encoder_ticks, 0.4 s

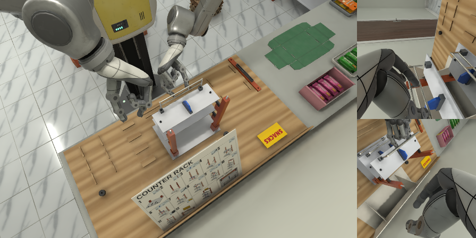R joints 138 69 -111 114 117 -56 -38, 608 -191 1284, 46 -39 -80, 6 91 -41, 14, tips 15 30 134, 17 72 135, 7 47 81, -11 43 71. L joints 127 45 -139 140 -17 -51 83, 517 -2 1100, 80 -1 -59, -2 100 -4, 29, tips 13 -18 134, 17 -80 135, 7 -48 68, -11 -46 60. Torso joints 733. Base. Camera 832 -191 1701, -33 19 -92, 54 84 -2
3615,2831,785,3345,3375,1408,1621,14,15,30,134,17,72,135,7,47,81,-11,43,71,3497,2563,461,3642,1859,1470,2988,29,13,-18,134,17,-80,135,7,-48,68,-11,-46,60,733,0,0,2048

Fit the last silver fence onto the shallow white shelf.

3616,2831,785,3345,3375,1407,1621,13,15,30,134,16,71,135,7,47,81,-11,43,71,3487,2551,467,3651,1874,1433,2971,14,13,-26,133,18,-72,134,7,-48,68,-11,-46,60,733,0,0,2048
